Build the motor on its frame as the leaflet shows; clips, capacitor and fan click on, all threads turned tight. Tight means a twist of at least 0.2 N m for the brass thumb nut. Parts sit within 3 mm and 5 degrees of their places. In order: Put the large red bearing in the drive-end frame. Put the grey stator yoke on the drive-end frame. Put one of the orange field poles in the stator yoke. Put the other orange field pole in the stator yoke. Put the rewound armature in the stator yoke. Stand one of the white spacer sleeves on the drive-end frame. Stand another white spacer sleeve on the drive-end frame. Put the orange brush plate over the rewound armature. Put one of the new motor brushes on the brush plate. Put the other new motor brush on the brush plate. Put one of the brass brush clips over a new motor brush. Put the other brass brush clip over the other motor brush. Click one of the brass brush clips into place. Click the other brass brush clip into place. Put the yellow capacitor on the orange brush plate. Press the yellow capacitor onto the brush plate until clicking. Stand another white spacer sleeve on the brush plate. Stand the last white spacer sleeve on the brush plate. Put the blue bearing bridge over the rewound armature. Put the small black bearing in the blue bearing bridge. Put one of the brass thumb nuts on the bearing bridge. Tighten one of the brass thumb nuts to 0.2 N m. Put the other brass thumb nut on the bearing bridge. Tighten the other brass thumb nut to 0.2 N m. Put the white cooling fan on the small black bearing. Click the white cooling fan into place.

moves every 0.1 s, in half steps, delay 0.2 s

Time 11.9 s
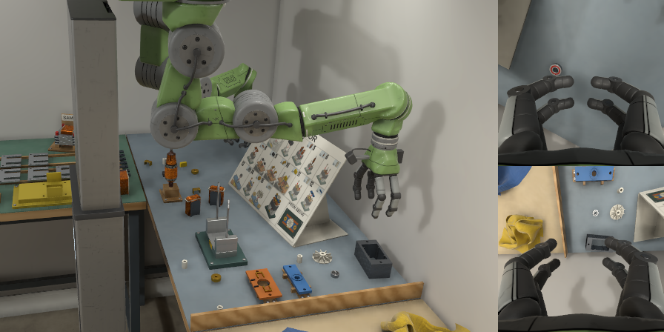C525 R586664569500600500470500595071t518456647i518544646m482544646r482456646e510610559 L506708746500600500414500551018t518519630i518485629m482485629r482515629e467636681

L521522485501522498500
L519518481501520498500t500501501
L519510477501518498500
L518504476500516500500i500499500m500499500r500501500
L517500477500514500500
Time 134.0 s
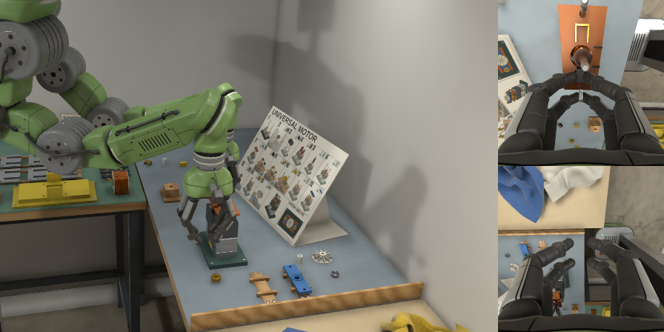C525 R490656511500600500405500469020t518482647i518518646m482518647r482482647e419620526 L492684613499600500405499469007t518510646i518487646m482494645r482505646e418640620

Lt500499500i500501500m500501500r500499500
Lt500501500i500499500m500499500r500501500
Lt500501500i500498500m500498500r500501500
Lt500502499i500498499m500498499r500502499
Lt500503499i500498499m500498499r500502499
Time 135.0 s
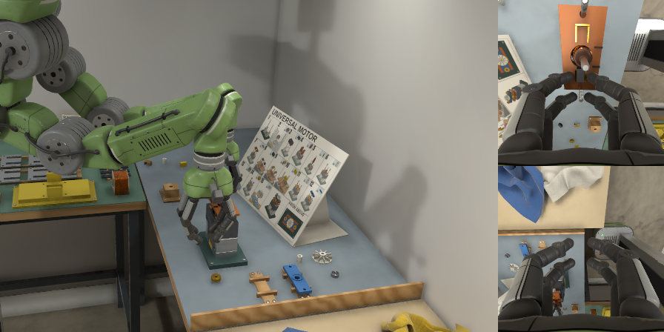C525 R490656511500600500405500469020t518482647i518518646m482518647r482482647e419620526 L493684613499600500405499469020t518517647i518481647m482485646r482515646e418640620

Lr500501500
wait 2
L497482500
L496460502
L495440506
L494432515i500499500m500499500r500501500
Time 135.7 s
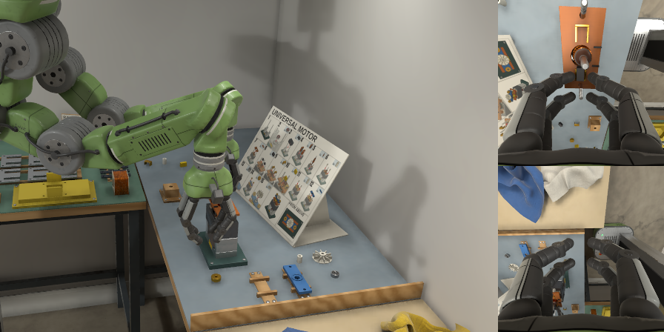C525 R490656511500600500405500469020t518482647i518518646m482518647r482482647e419620526 L492680613500600500405500469018t518517647i518483647m482484646r482517646e419639620

L486446539
L476476562
L476524562
L482560549
L488572533
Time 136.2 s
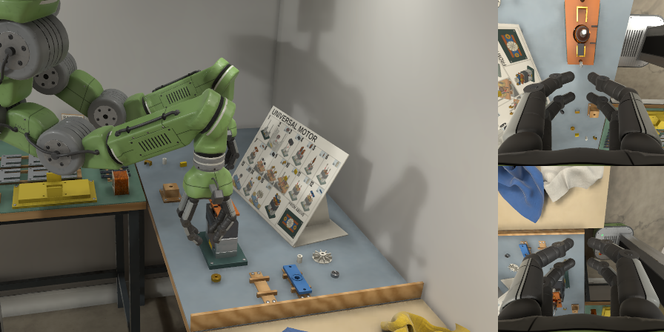C525 R490656511500600500405500469020t518482647i518518646m482518647r482482647e419620526 L488674625500600499405499469019t518517647i518482647m482483646r482517646e417637624

L492566524
L494548515
L494532508
L495514504
hold
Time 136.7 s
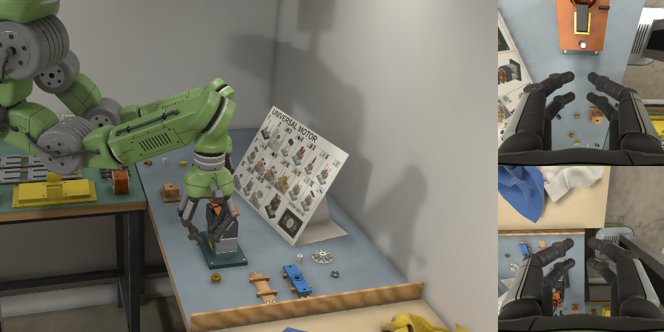C525 R490656511500600500405500469020t518482647i518518646m482518647r482482647e419620526 L487687630499600500405499469019t518517647i518482647m482483646r482518646e413644626

hold
hold
hold
B507500500
B518501499
B531501498
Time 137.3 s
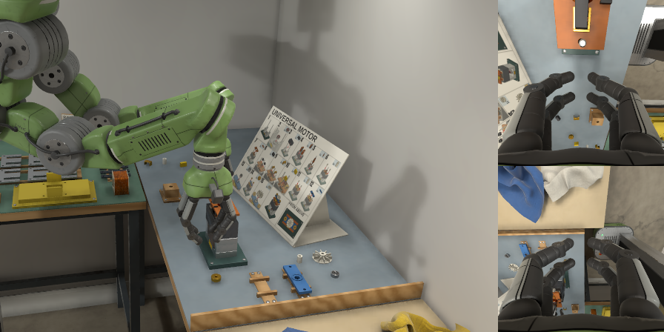C525 R490656511500600500405500469020t518482647i518518646m482518647r482482647e420620526 L487688630500600500405499469019t518517647i518482647m482483646r482518646e413644626

B540501497
B546501497
B547501497
B543501497
B534501497
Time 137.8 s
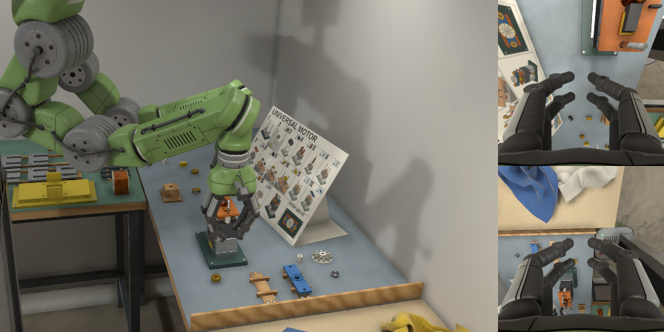C525 R507656516500600500405500470020t518482647i518518646m482518647r482482647e439620532 L505688635499600500405499470019t518517647i518482647m482483646r482518646e433644632

B523501498
hold
hold
hold
hold
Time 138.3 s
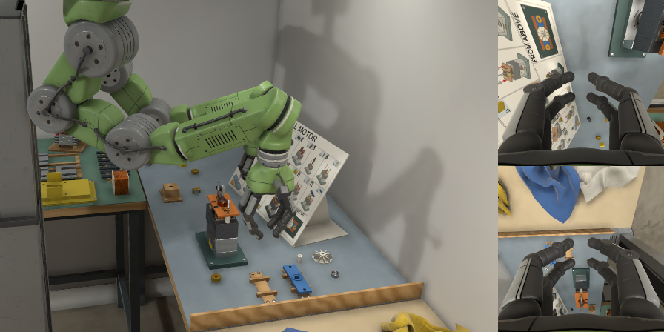C525 R520656519499600500404499471020t518482647i518518646m482518647r482482647e447620536 L519688638499600500404499471019t518517647i518482647m482483646r482518646e442644635

hold
hold
hold
hold
hold
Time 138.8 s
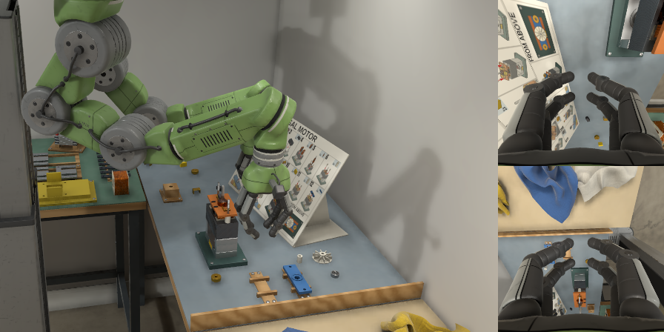C525 R519656519499600500404500471020t518482647i518518646m482518647r482482647e448620535 L518688638499600500404499471019t518517647i518482647m482483646r482518646e443644636

hold
hold
L490506517500496500500
L483516537500492500500
L471524556500486500500
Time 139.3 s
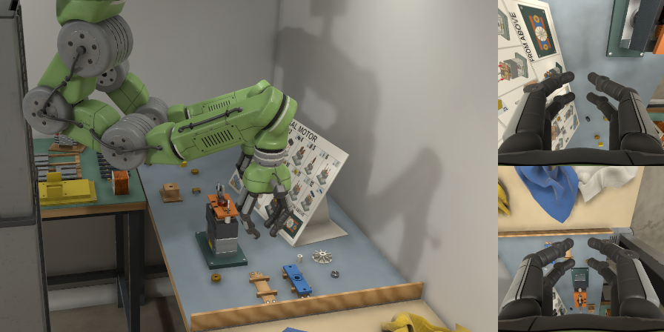C525 R518656519500600500404500471020t518482647i518518646m482518647r482482647e448620535 L517688638500600500404500471019t518517647i518482647m482483646r482518646e442644636

L462528569500482500500
L455532578500480500500
L451534583500480500500
L451536586501478498500
L453536587503478500500
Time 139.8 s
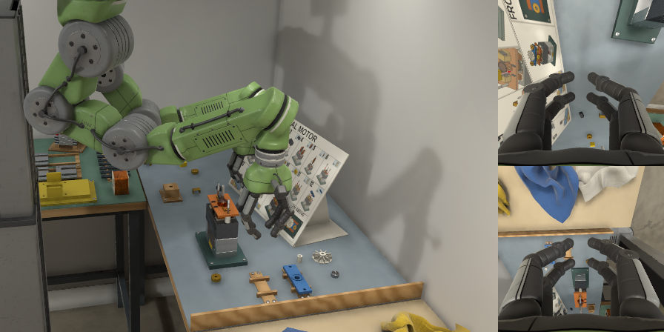C525 R519656519500600500404500471020t518482647i518518646m482518647r482482647e448620535 L509695655500600499410499457019t518517647i518482647m482483646r482518646e434648641

L454536586502478501500
L454536586500480500500
L453536584501478498500
L454534583503478500500
L458530574503482500500
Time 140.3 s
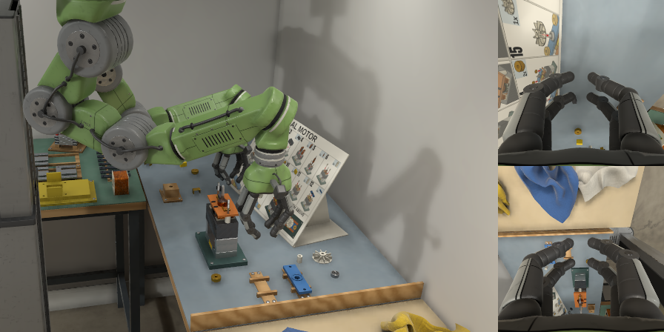C525 R519656519500600500404500471020t518482647i518518646m482518647r482482647e448620535 L496706680500600499421500438019t518517647i518482647m482483646r482518646e427651646

L465526564502484501500
L473520547500488500500
L482512531501492498500
L491504516503496500500
L496500505
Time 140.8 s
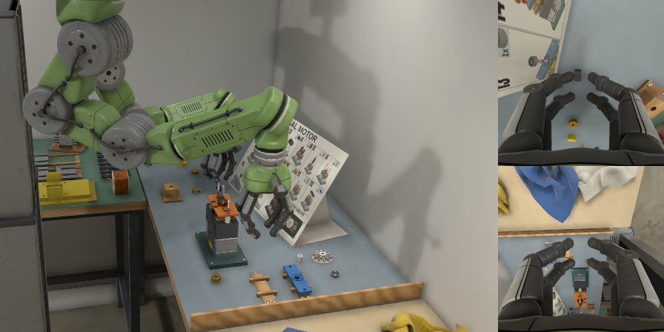C525 R519656519500600500404500471020t518482647i518518646m482518647r482482647e448620535 L488713695500600499430500429019t518517647i518482647m482483646r482518646e425651650

hold
hold
hold
hold
hold
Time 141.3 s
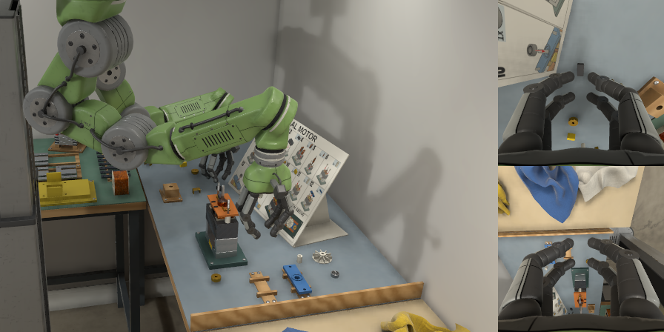C525 R519656519500600500404500471020t518482647i518518646m482518647r482482647e448620535 L487713696500600500430500428019t518517647i518482647m482483646r482518646e425651650

L500498497
hold
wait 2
L499512502498502499500
L499526504
L499528504
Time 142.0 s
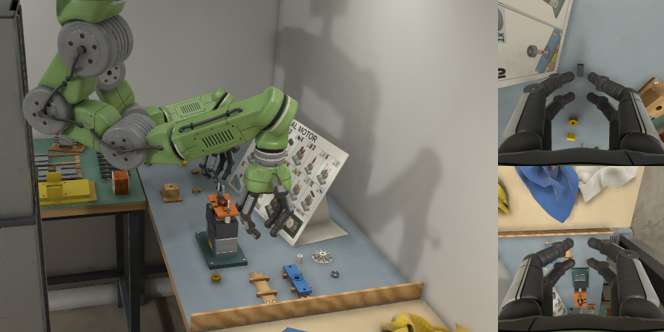C525 R519656519500600500404500471020t518482647i518518646m482518647r482482647e448620535 L488714696500600500430500429019t518517647i518482647m482483646r482518646e425651650

L499524502
L498518499
L498512499
hold
hold
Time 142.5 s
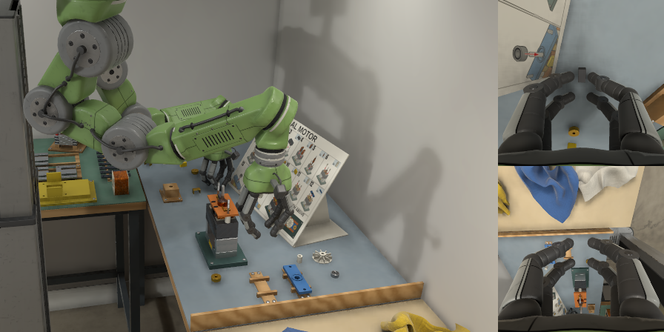C525 R519656519500600500404500471020t518482647i518518646m482518647r482482647e448620535 L488720697500600499430500429019t518517647i518482647m482483646r482518646e426650651

hold
Lt500495500i500505500m500504500r500495500
hold
Lt500494500i500505500m500504500
Lt500494500i500505500m500504500r500495500
Lt500499499i500501499m500504500r500495500
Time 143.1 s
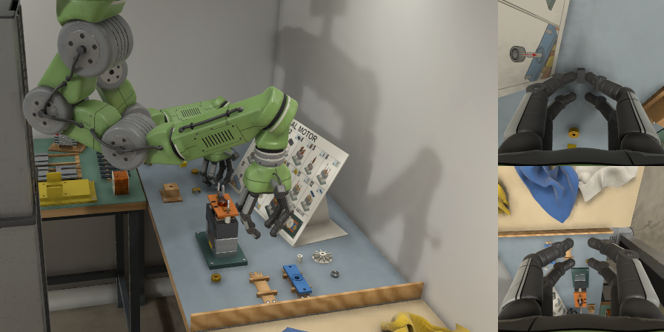C525 R519656519500600500404500471020t518482647i518518646m482518647r482482647e448620535 L488720697500600500430500429010t518512647i518486647m482486646r482513646e426650651

Lt500500499i500501499m500504500r500495500
Lm500504500r500495500
Lm500504500r500495500
Lm500504500
Lt500498499i500503499m500502499r500498499
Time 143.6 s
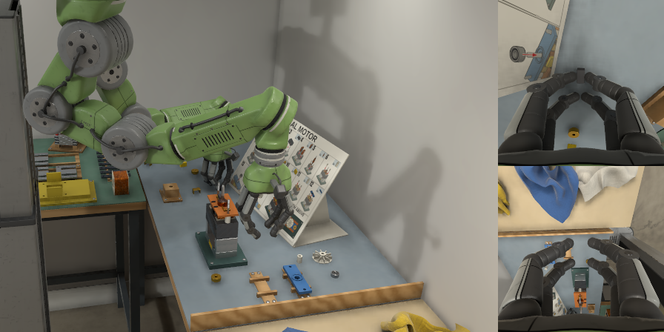C525 R519656519500600500404500471020t518482647i518518646m482518647r482482647e448620535 L488720697500600500430500429010t518512647i518486647m482492646r482507647e426651651

Lt500494498i500509497m500508496r500492496
Lt500490496i500515494m500513493r500486493
Lt500489495i500517492m500515492r500484491
Lt500489495m500515493
Li500516493r500485492
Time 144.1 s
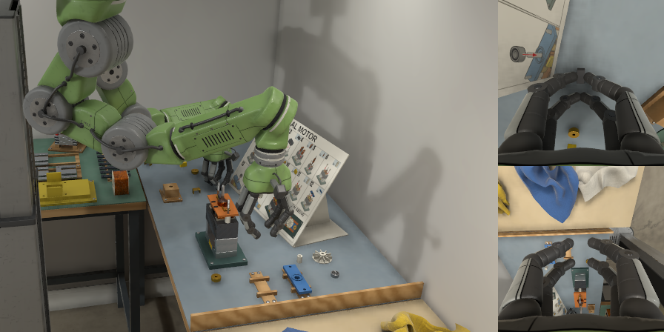C525 R519656519500600500404500471020t518482647i518518646m482518647r482482647e448620535 L488720697500600500430500429007t518511646i518488646m482494645r482505646e426650651

hold
hold
L498478499
L498456496500502500500
L500434487500514500500
L501422471500530500500
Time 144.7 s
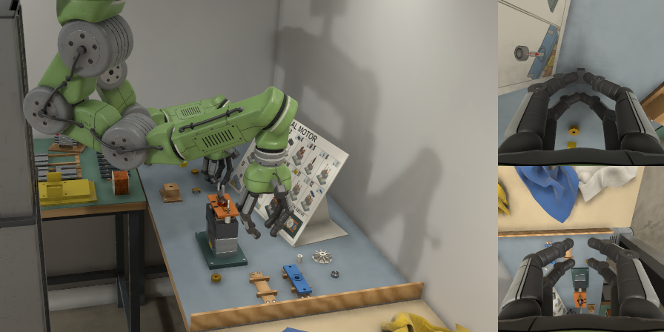C525 R519656519500600500404500471020t518482647i518518646m482518647r482482647e448620535 L488716696501600500429500429007t518511646i518488646m482494646r482504646e425651651

L505420446500552500500
L507430426499572502500
L509442414499586502500
L510450408499592502500
L510456406499592502500
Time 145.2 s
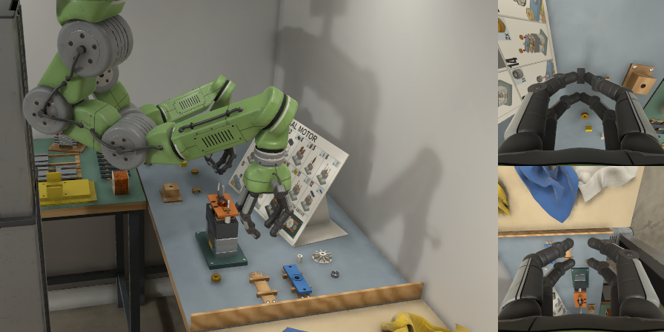C525 R519656519500600500404500471020t518482647i518518646m482518647r482482647e448620535 L490697682501600500404501473007t518511646i518488646m482494646r482504646e423651645

L509458407499592502500
L507458406499594502500
L507460406499594502500
L509460407497592500500
L509458407497592500500
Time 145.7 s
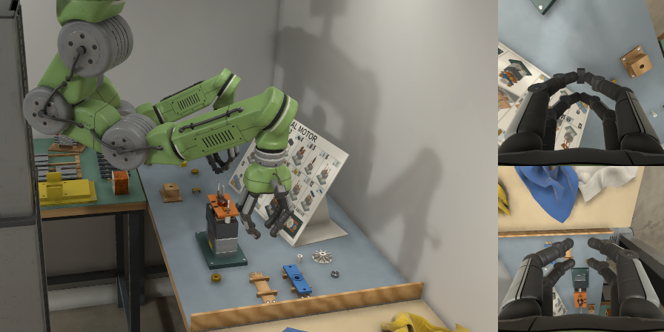C525 R519656519500600500404500471020t518482647i518518646m482518647r482482647e448620535 L492686657500600501416499554007t518511646i518488646m482494646r482504646e421648639

L509458407499592502500
L508458409500592500500
L508458409498592499500
L508458409497592500500
L508458409499592502500
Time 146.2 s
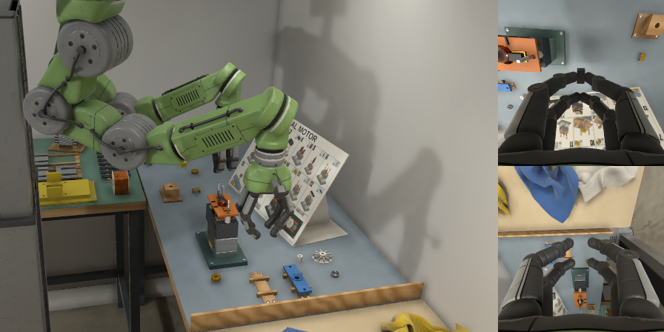C525 R519656519500600500404500471020t518482647i518518646m482518647r482482647e448620535 L495675633500600501483499599007t518511646i518488646m482494646r482504646e423640634

L509458410499592502500
L509458410497592500500
L509458410497590500500
L508460409498590499500
L507468413498588499500
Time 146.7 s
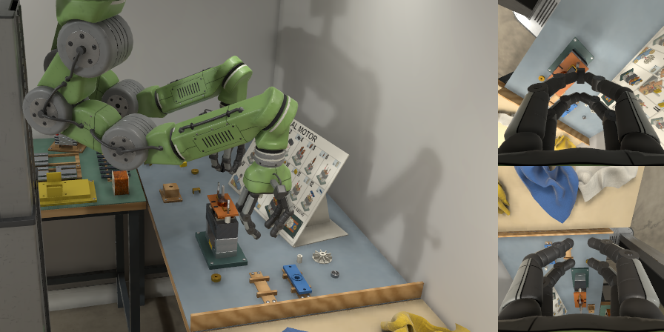C525 R519656519500600500404500471020t518482647i518518646m482518647r482482647e448620535 L498663606499600501569500573007t518511646i518488646m482494646r482504646e428628627

L505492429498574499500
L504516448498554499500
L500540473498530499500
L499550494
L498548503
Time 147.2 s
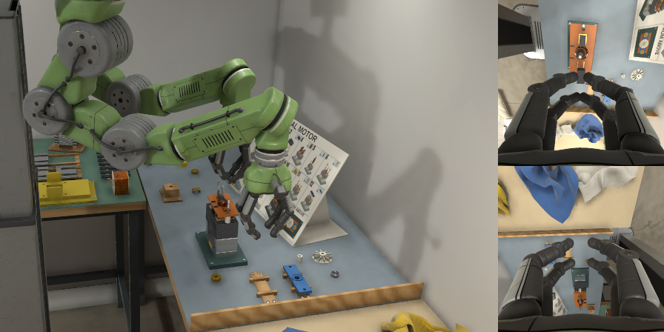C525 R519656519500600500404500471020t518482647i518518646m482518647r482482647e448620535 L500665591500600501595500531007t518511646i518488646m482494646r482504646e432625621

L498536503
L496520502
hold
hold
Le494450505
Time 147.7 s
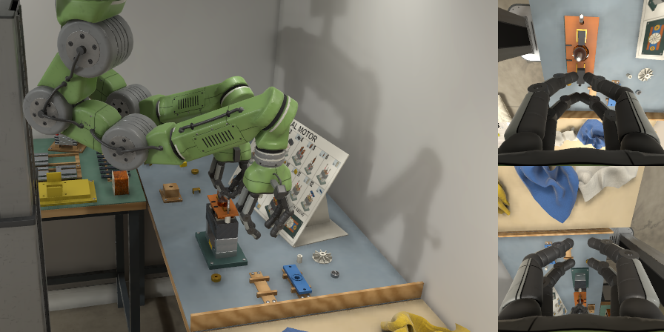C525 R519656519500600500404500471020t518482647i518518646m482518647r482482647e448620535 L500673592500600501595500530007t518511646i518488646m482494646r482504646e431631621

Le493450502
Le493450502
hold
L498498503
hold
L496500502
L496500502
hold
L498504503
L496516502499502502500
L496524502
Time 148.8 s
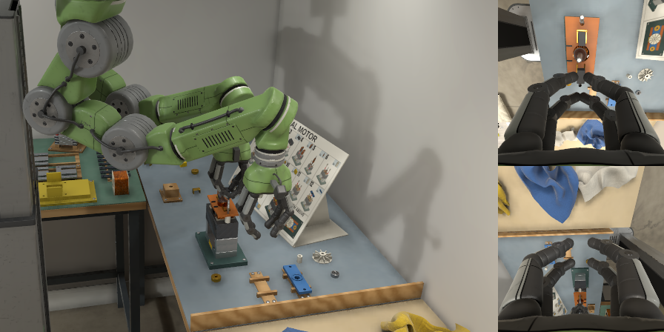C525 R519656519500600500404500471020t518482647i518518646m482518647r482482647e448620535 L500673592500600501595500531007t518511646i518488646m482494646r482504646e431631622

L497526500
L497524500
L497524500
L499520502
L499516502498500499500
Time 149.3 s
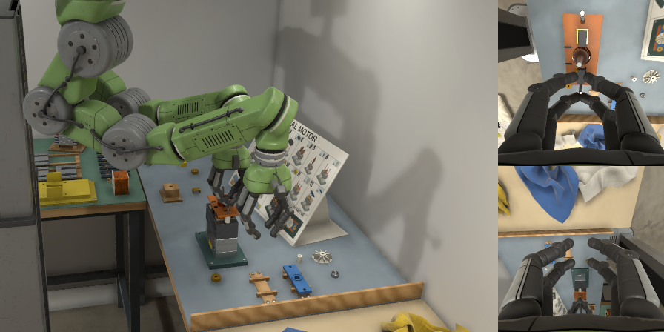C525 R519656519500600500404500471020t518482647i518518646m482518647r482482647e448620535 L499679592499600500595501530007t518511646i518488646m482494646r482504646e430634622

L498514503
L496512502
L496510502
L497504500
hold
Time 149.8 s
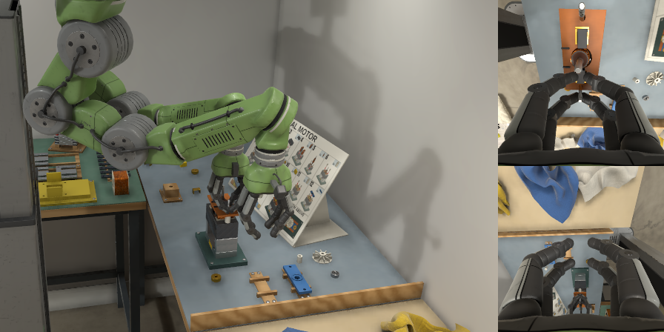C525 R519656519500600500404500471020t518482647i518518646m482518647r482482647e448620535 L499684592500600500595500530007t518511646i518488646m482494646r482504646e430636622

hold
hold
Lt500494498i500508498m500508497r500492497
Lt500501500i500501500m500501500r500499500
Li500499500m500499500r500501500
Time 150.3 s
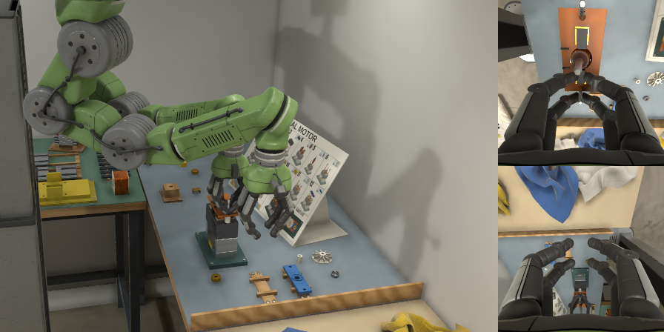C525 R519656519500600500404500471020t518482647i518518646m482518647r482482647e448620535 L499684592500600500595500530007t518511646i518488646m482493646r482504646e430636622

Lt500502500i500499500m500498500r500501500
Li500498499m500498499r500502499
Lt500502499i500497499m500498499r500502499
Lt500504500i500495500m500493500r500509500
Li500496501m500493501r500509501
Li500499501
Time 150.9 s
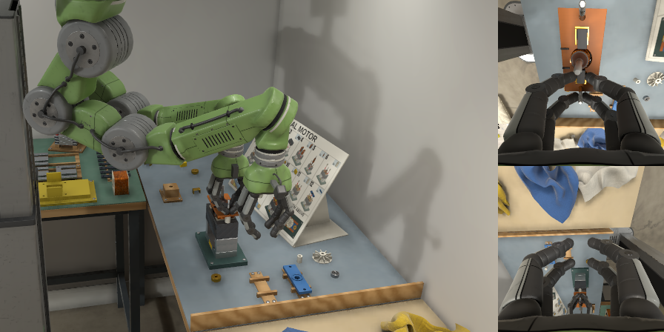C525 R519656519500600500404500471020t518482647i518518646m482518647r482482647e448620535 L499684592500600500595500530013t518514646i518484646m482490645r482508646e430636622

Li500501500r500504500
Lr500502500
Li500501500m500499500
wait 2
L499478502
L499456502t500503500i500497500m500497500r500504500
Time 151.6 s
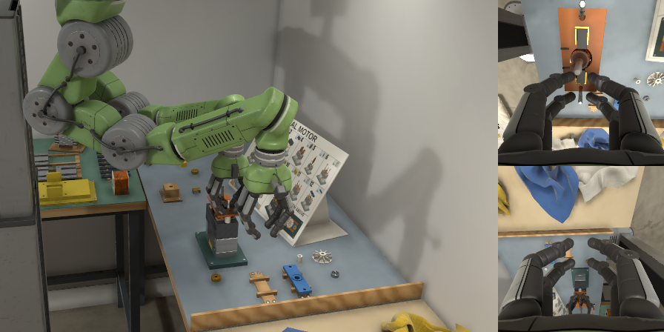C525 R519656519500600500404500471020t518482647i518518646m482518647r482482647e448620535 L499684592500600500595500530018t518517646i518483647m482484646r482517646e430636622

L498432503t500506500i500493500m500493500r500507500
L496418509500502500500i500494500
L499418534500504500500
L500430564502506501500
L502452588502510501500
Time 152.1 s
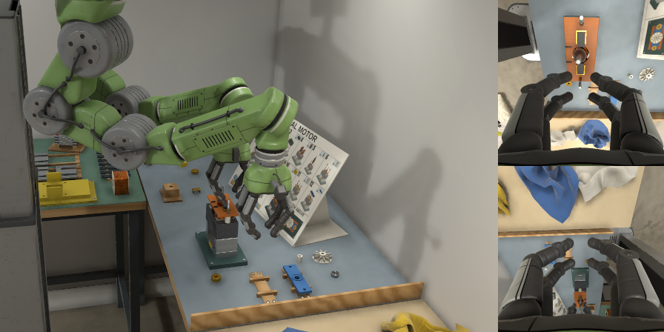C525 R519656519500600500404500471020t518482647i518518646m482518647r482482647e448620535 L499669593500600499596500529029t518523647i518477647m482478646r482523646e431628623

L502474601502512501500
L502490608500512500500
L502496608500512500500
L502500606502512501500
L500502604502512501500e495486526
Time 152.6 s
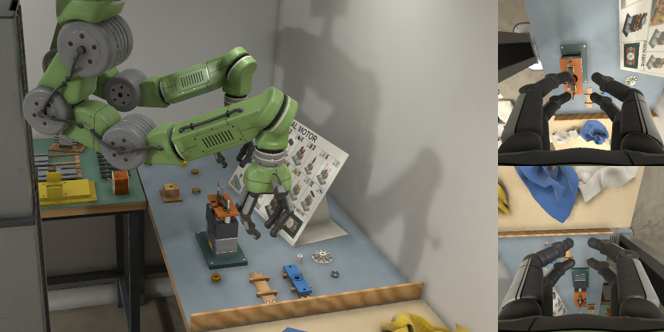C525 R519656519500600500404500471020t518482647i518518646m482518647r482482647e448620535 L500660618500600499598500520030t518523646i518477647m482477646r482523646e428622631

L496504606503512500500
L490506607501512498500
L480514602501512498500
L470520597502512501500
L458528594502512501500
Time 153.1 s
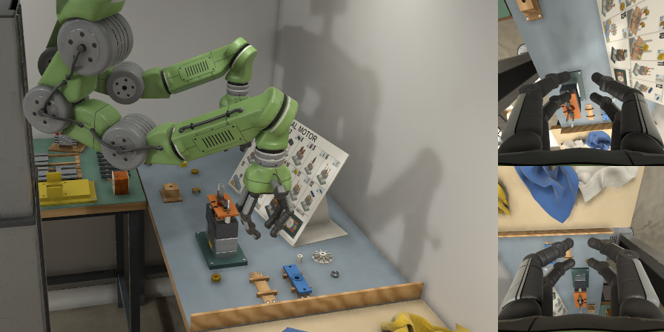C525 R519656519500600500404500471020t518482647i518518646m482518647r482482647e448620535 L499662648500600499600500508030t518523646i518477647m482477646r482523646e426620638

L449532586501512498500
L439540576501512498500
L433544570503512500500
L431546566502512501500
L430546565502512501500
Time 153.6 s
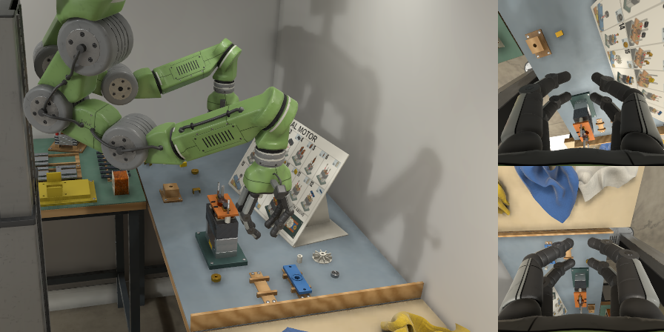C525 R519656519500600500404500471020t518482647i518518646m482518647r482482647e448619535 L486672671500600499600500496030t518523646i518477647m482477646r482523646e416624640

L430546565502512501500
L430546565502510501500
L430546565502510501500
L430546565503512500500
L428546564501512498500
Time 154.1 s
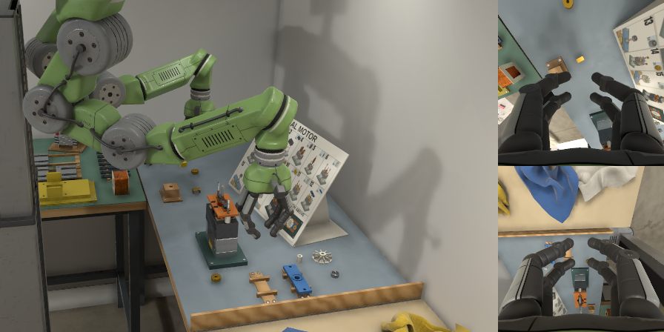C525 R519656519500600500404500471020t518482647i518518646m482518647r482482647e448620535 L469683686499600499599500487030t518523646i518477647m482477646r482523646e409628639

L431546563500512500500
L430546565502512501500
L430546565502512501500
L430546565502510501500
L430546565503510500500
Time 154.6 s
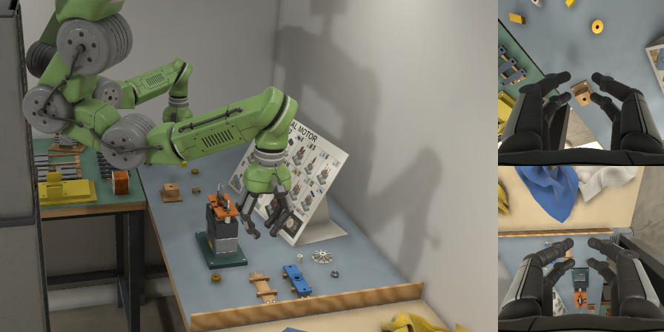C525 R519656519500600500404500471020t518482647i518518646m482518647r482482647e448620535 L451695704500600499597500476030t518523646i518477647m482477646r482523646e407632641

L430546565503512500500
L431544563502512501500
L438540556502510501500
L448534551502508501500
L460524538502506501500
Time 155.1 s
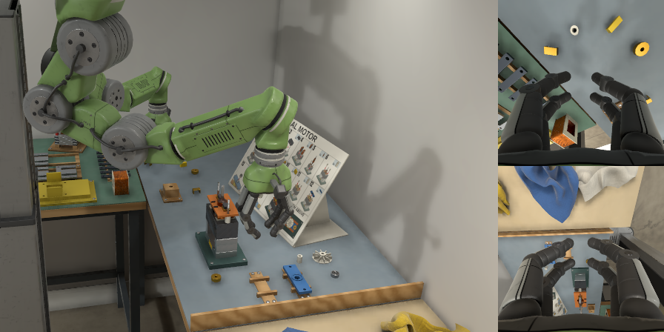C525 R519656519500600500404500471020t518482647i518518646m482518647r482482647e448620535 L431709722500600499594500466030t518523646i518477647m482476646r482523646e408634650

L472516524502504501500
L486508512
L495500504503502500500
hold
hold
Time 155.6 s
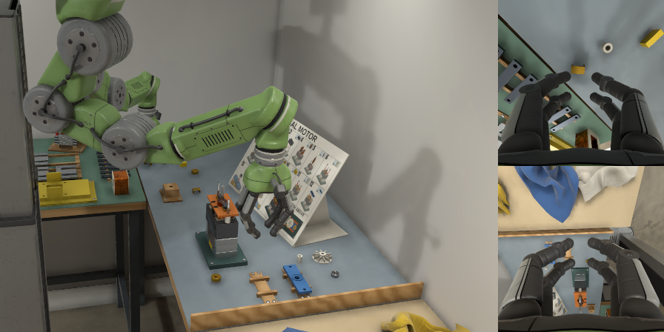C525 R519656520500600500404500471020t518482647i518518646m482518647r482482647e448620535 L425713728500600499593500462030t518523646i518477647m482476646r482523646e408635655

hold
hold
L500500497
L501500496
hold
hold
